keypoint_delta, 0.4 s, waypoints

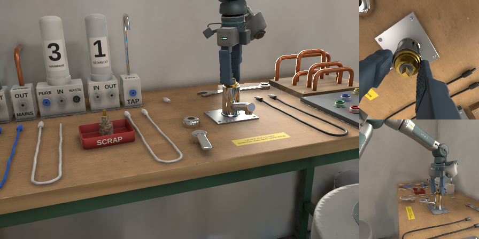R 150 245 994, 5 100 5, 52 -7 85, 41. Camera 360, -1 35 94, 100 3 0

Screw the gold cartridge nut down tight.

R493499500534499498437499511
